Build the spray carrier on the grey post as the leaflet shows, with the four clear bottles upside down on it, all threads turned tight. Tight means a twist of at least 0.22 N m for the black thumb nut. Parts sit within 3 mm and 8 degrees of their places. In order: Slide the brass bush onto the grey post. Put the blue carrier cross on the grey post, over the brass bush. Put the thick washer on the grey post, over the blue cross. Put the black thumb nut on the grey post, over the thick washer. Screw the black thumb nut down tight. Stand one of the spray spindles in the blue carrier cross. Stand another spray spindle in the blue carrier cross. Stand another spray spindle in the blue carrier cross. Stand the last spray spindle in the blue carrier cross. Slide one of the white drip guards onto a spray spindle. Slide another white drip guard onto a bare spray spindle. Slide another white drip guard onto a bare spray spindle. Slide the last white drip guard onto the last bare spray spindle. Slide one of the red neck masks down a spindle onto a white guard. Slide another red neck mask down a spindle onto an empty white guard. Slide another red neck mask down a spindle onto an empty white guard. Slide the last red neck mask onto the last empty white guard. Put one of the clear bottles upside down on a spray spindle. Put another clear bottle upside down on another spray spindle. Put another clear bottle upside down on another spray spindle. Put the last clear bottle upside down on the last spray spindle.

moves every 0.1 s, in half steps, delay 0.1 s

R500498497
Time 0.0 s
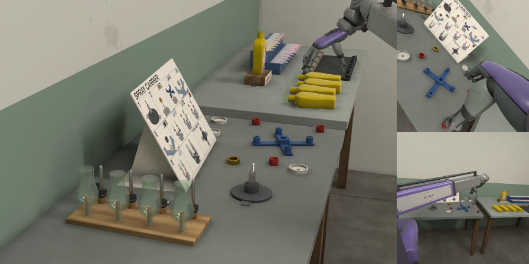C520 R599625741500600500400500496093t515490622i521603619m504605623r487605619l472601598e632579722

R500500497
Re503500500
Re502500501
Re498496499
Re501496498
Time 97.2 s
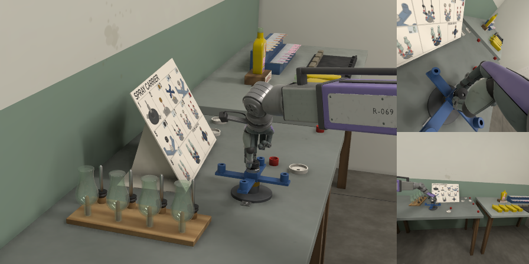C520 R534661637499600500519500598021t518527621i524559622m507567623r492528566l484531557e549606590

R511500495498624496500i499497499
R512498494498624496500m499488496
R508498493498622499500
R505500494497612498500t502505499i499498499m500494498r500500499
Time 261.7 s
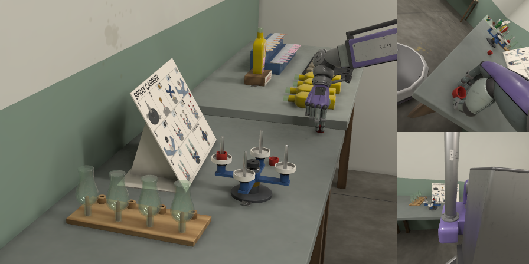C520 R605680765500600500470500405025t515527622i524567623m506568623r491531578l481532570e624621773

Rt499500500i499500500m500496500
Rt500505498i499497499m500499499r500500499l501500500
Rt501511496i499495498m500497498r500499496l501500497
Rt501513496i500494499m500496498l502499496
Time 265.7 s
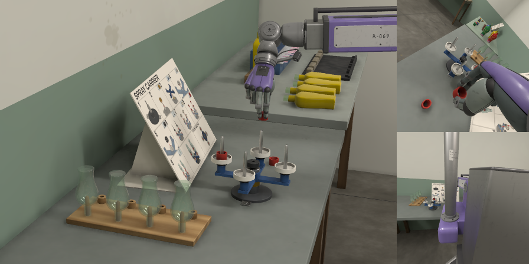C520 R546643683500600501470501405021t515530622i524564623m506566622r492528564l483531557e576591708

R465462385
R466462388
R468462388
R471462387
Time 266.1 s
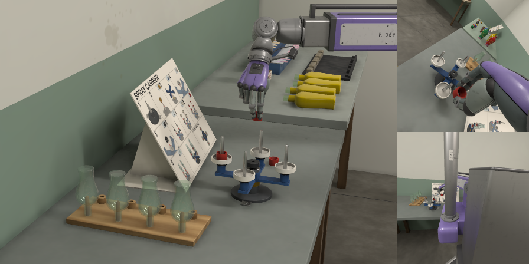C520 R539636661500600501470501405021t515530622i524564623m506566622r492528564l483531557e569585690

R472462385
R471464387
R471472384
R472484385
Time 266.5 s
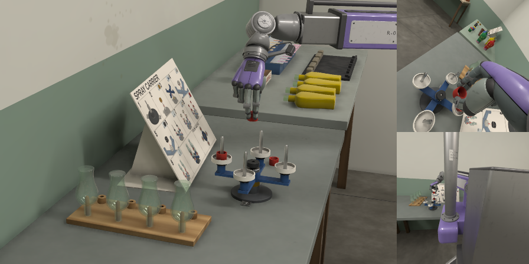C520 R533628636500600501470501405021t515530622i524564623m506566622r492528564l483531557e562578667

R476508398
R479532417
R488550449
R495550474
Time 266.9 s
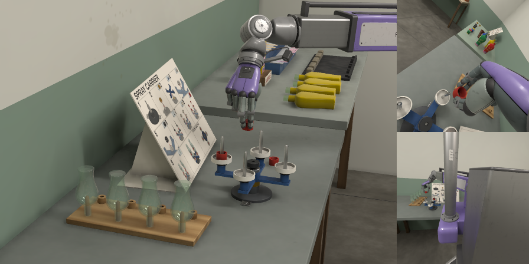C520 R529630619500600501470501405021t515530622i524564623m506566622r492528564l483531557e558580655

R499534492
hold
hold
hold
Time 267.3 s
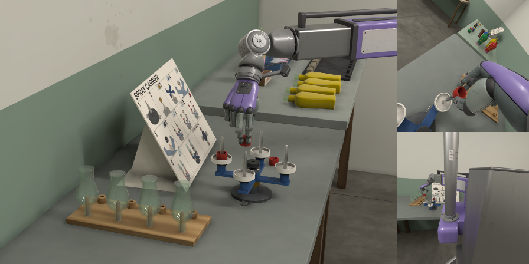C520 R528637615500600500470500405021t515530622i524564623m506566622r492528564l483531557e557586652

hold
hold
R502498504
hold
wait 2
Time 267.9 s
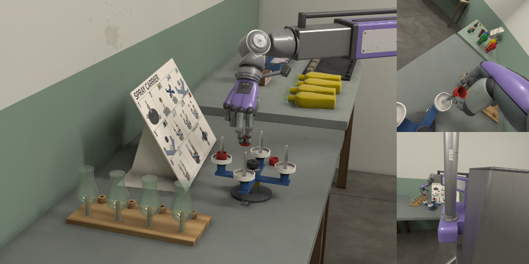C520 R528637616500600500470500405021t515530622i524564623m506566622r492528564l483531557e557586652

R503514502
R505530504
R505534504
R503528502
R502528501
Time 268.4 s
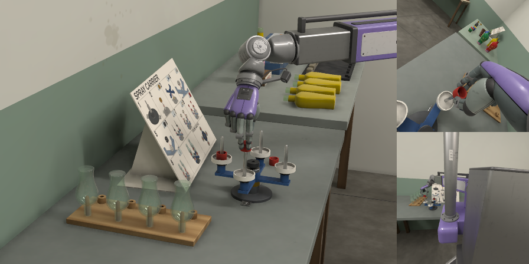C520 R529641616500600500470500405021t515530622i524564623m506566622r492528564l483531557e558590652

R502536501
R502546501
R502552501
R502550501
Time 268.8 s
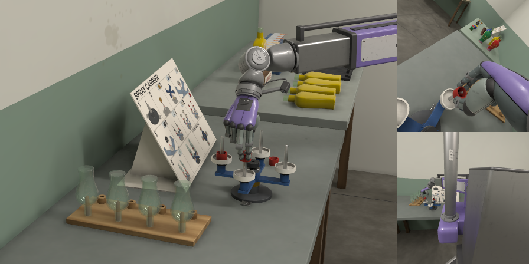C520 R529649616500600500470500405021t515530622i524564623m506566622r492528564l483531557e558596652

R502544501t501510497i499495499m500495499
R502528501t500504499i500498500m500498500r500500499l501500500
R502514501t500499500i500501500m500501500r499500500l500500499
R502504501r499500500l500500501
